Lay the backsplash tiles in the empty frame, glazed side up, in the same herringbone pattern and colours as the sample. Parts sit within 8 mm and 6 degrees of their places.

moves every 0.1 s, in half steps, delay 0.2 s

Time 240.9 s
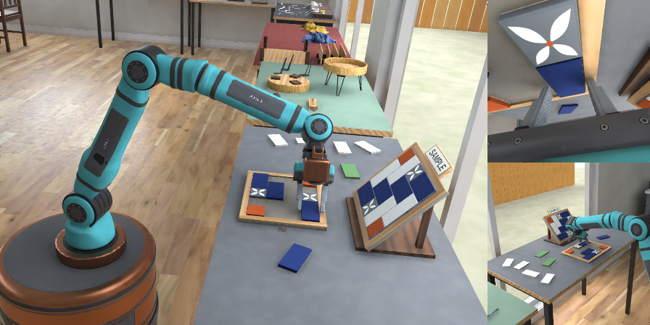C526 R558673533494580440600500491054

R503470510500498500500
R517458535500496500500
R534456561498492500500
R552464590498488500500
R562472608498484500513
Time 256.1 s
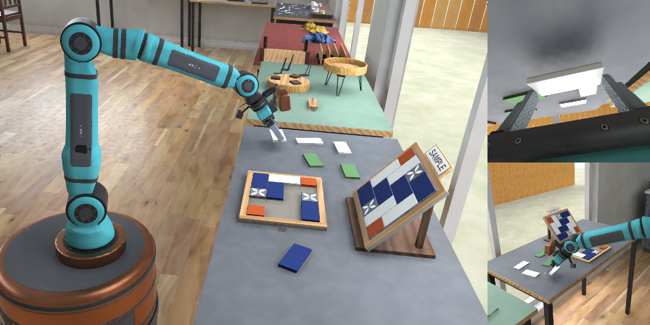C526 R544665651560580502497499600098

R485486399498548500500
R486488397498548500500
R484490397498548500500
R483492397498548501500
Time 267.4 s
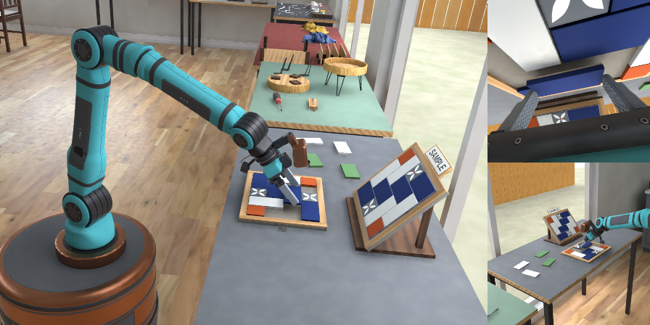C526 R549669548563578494509500600098

R498512502
R498520502
R498520502
R496514502
R498510502500500498510
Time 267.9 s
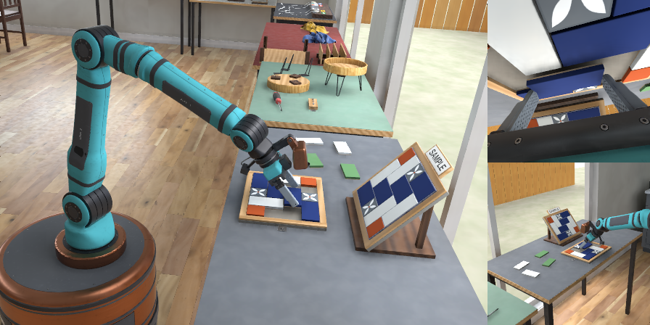C526 R549671548563578494509500600098

R498504500500500498506
hold
hold
R498496502
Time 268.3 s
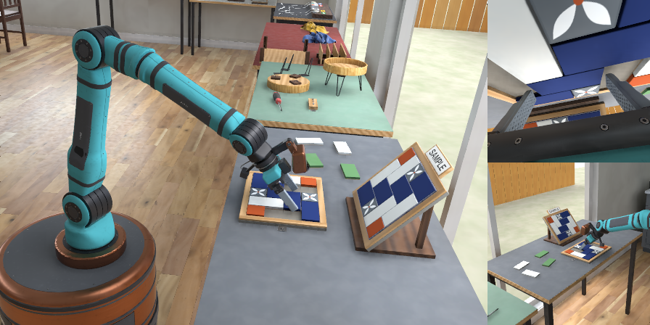C526 R549673548563577494509500600106

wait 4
R498484504
R499470510
R505458534500498500500
R512456561500496500500
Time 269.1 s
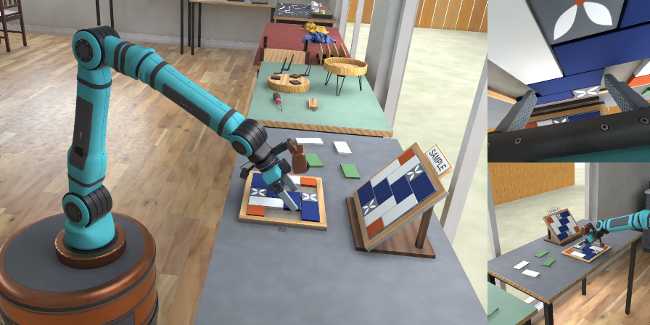C526 R549672548563577494509500600104

R521460592
R524468614500494500462
R526474626500494500500
R528480630500492500500
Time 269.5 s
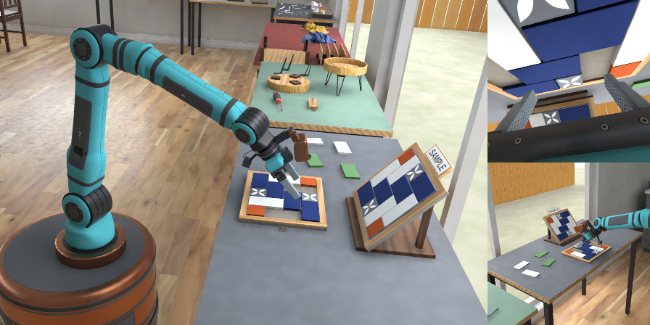C526 R552666559563577495508500600104

R526484631500494500500
R527488631500494500500
R528492629500494500500
R529494629500492500500
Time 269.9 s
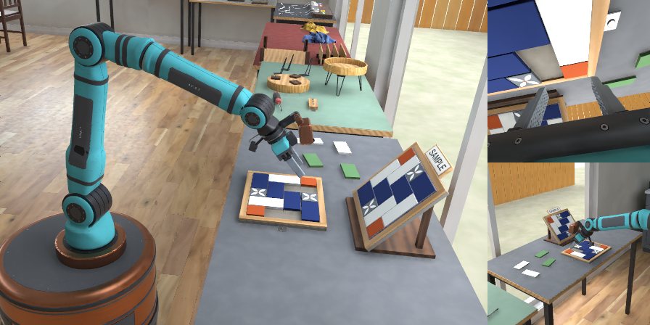C526 R557663581563578497504500600066

R528496629
R527496630502494500500
R527498630502494500500
R526500630502492500500
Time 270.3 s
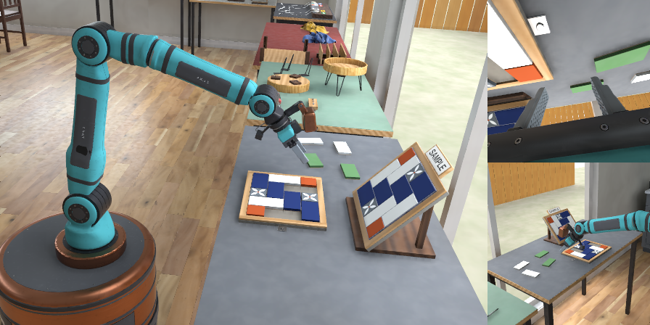C526 R561662601563578499501501600066

R527502628500492500500
R528504628500492500500
R528506629
R527508629502494500500
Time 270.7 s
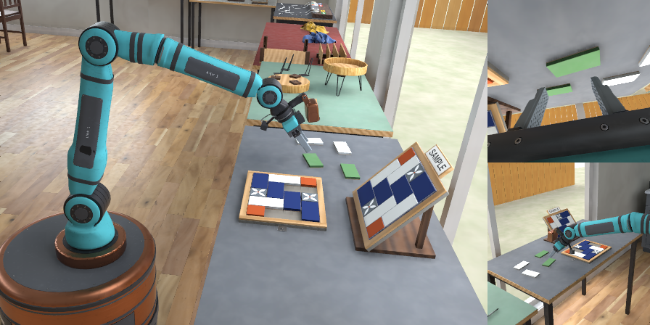C526 R567663626562578502497501600066

R526510627502494500500
R526514625502494500500
R523516616500494500500
R521518602
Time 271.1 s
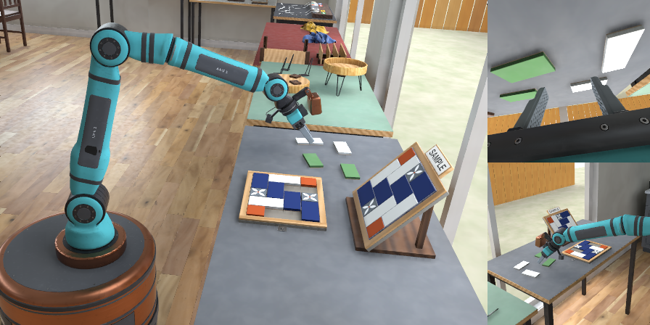C526 R571664646562578504494500600066

R514518573500496500500
R510518549
R504510524
hold
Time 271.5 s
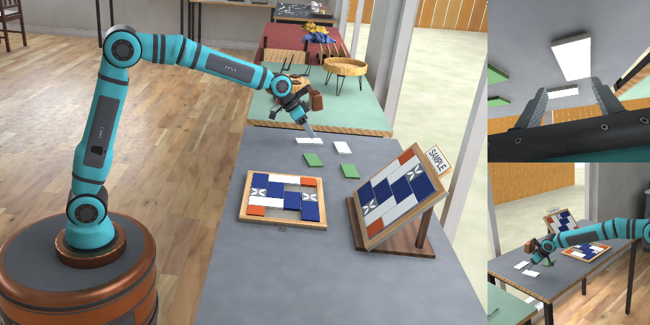C526 R575668665562579505491501600066

hold
hold
hold
hold
R498498496
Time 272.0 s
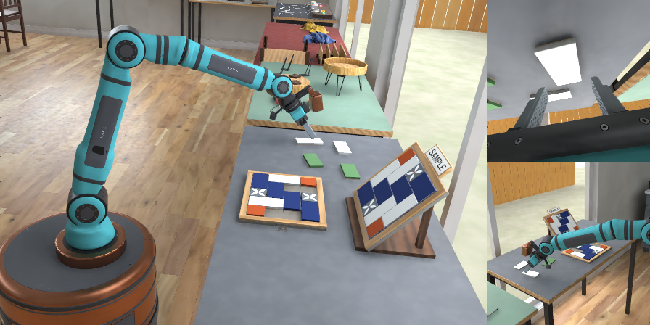C526 R576669668562578506491500600066

R499498494
hold
hold
hold
R498510498
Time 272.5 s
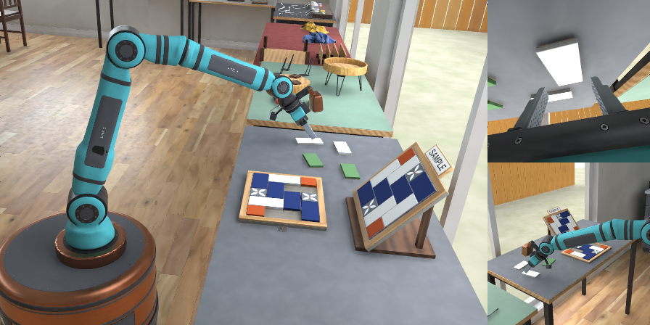C526 R576670667562578506491500600066

R498524498
R498532498
R498526498
R498514498
hold
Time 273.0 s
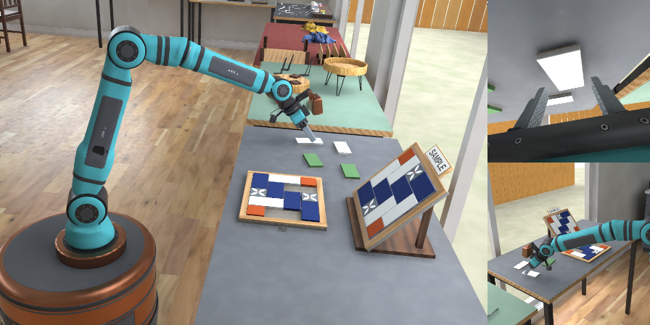C526 R576673667562578506491500600066

hold
R498496498500500500472
hold
hold
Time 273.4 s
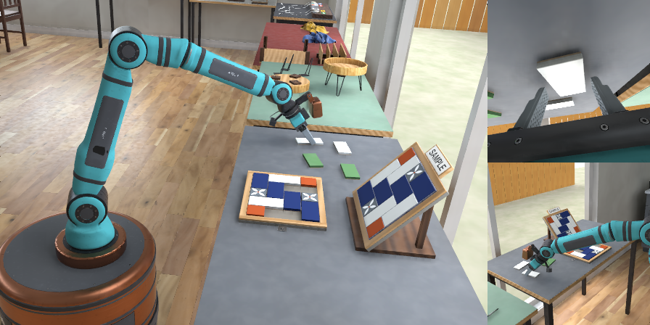C526 R576675667562578506491500600066

hold
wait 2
R496484500
R497468494
R492450473502502498500
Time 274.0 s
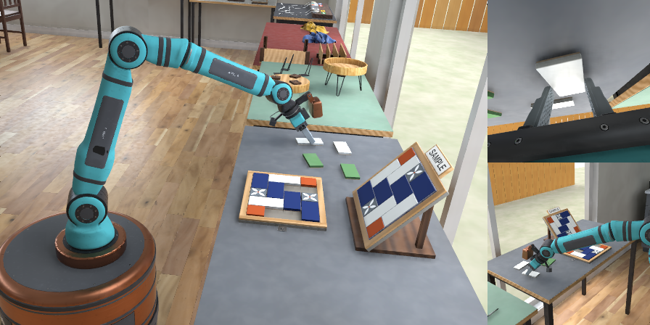C526 R576675667562579505491500600048

R487442443
R480446408500506500500
R476454383500506500500
R474468371500508500500
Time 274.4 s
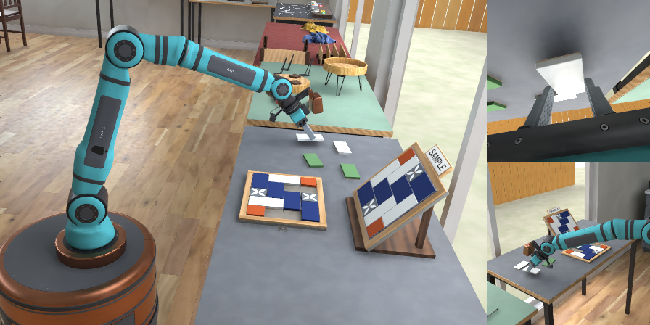C526 R575668662562578506491500600048

R473476366500508500500
R472482364498508500500
R473486363498508500500
R471492363498508500500
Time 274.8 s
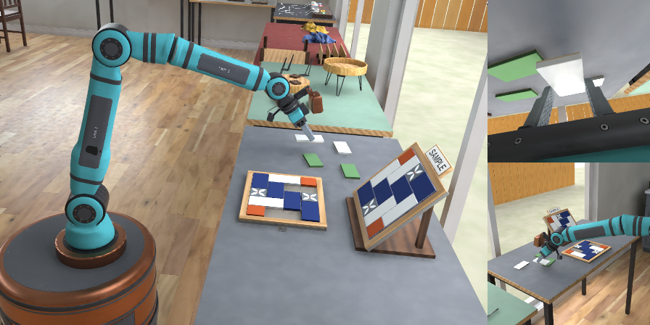C526 R572663642562578504495499600048

R472496363500508500500
R472498364500508500500
R473498364500508500500
R473502364498508500500
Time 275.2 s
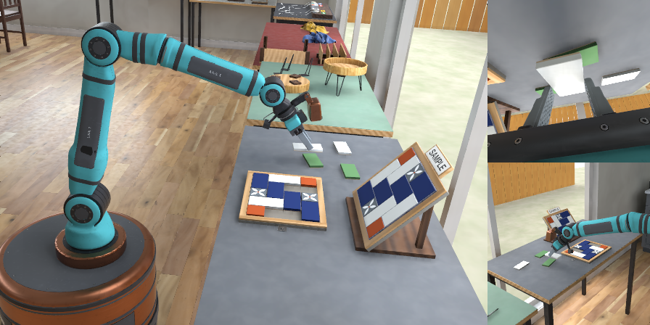C526 R567662619562578500500500600048

R474506364498508500500
R472510365498508500500
R473514367500508500500
R476518379500508500500
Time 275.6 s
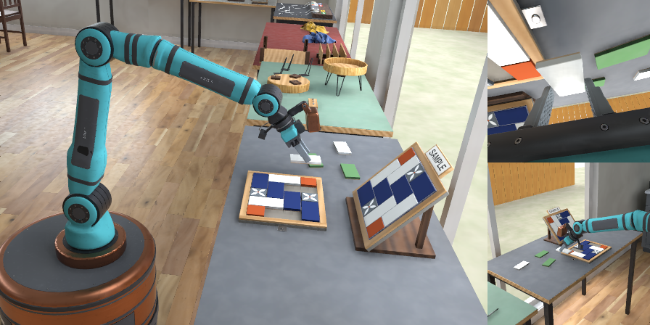C526 R563662595562578498504500600048

R479520395
R484522423498504500500
R488520447
R492512473
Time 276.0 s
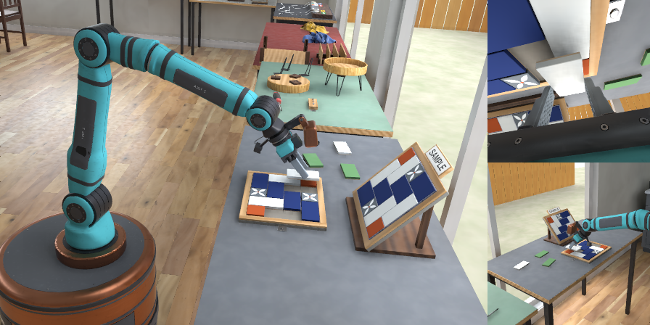C526 R558666571562578495508499600048

hold
hold
hold
hold
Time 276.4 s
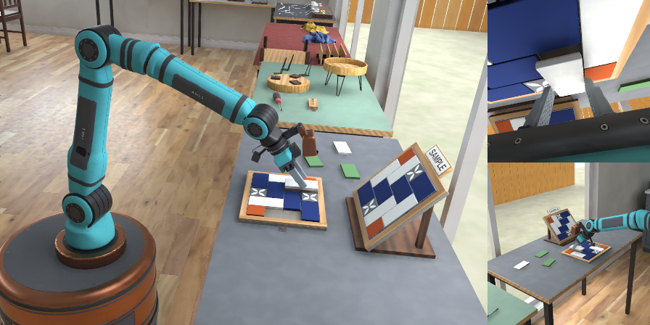C526 R557668566562578494509500600048

hold
R498496504
R499496506
hold
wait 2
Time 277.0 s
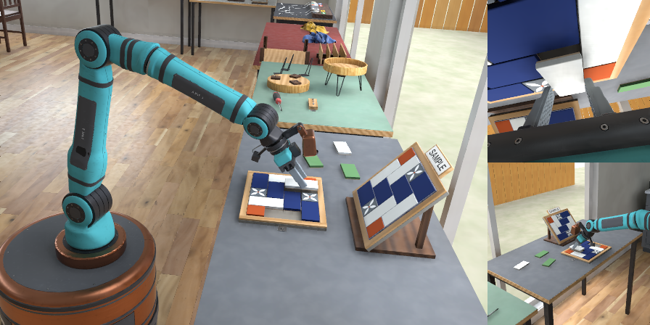C526 R557668566562578494509500600048

R498504500
R498510500
R498516502
R498514502
R498510502500500502500
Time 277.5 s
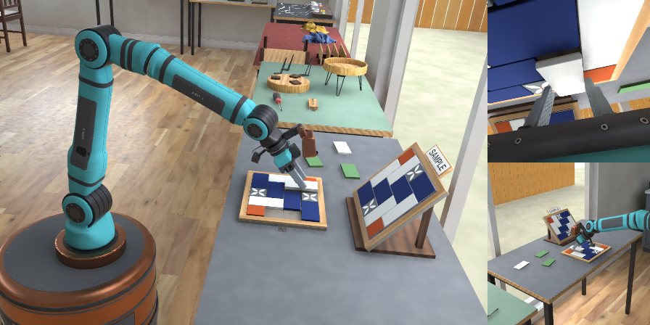C526 R557670566562578494509500600048

R498506500500500502510
R498502500500500500506
hold
R498498502
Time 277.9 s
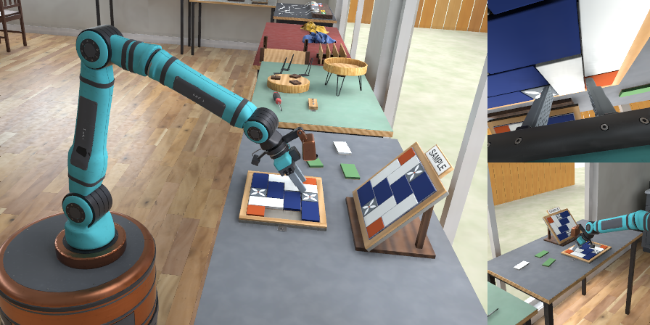C526 R557672566561579494509500600058

hold
hold
R500484502
R503470508
R515458531500498500500
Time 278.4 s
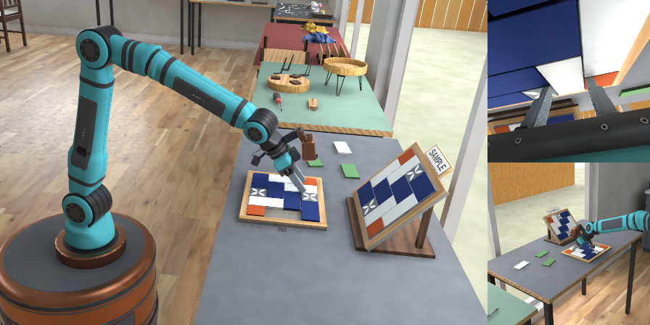C526 R557672567562579494509500600054

R529456558
R546462588500496500500
R555470606500496500540
R560478616500494500540
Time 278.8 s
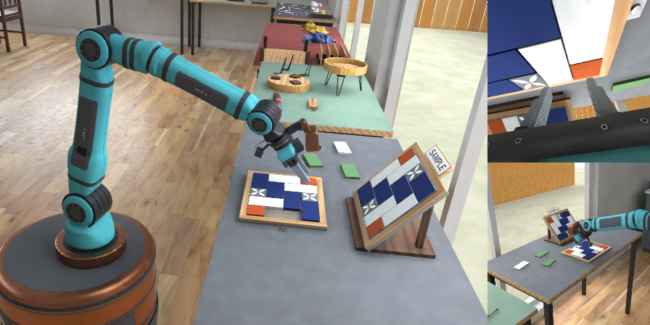C526 R561666572562579495508500600054

R563484618500494498540
R562488620500494498528
R563490621
R562496619502496498500
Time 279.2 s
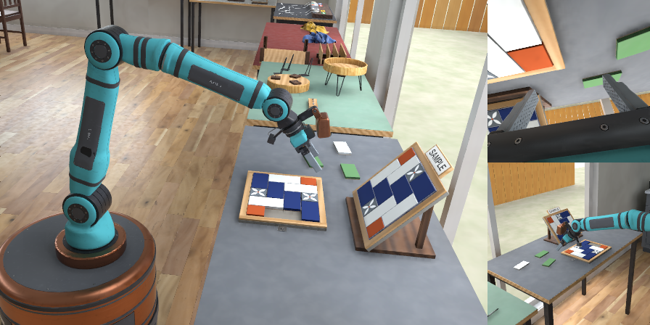C526 R573662595562579497505501600109

R563498617502494498500
R563500618
R562502620500494498500
R563504619500494498500
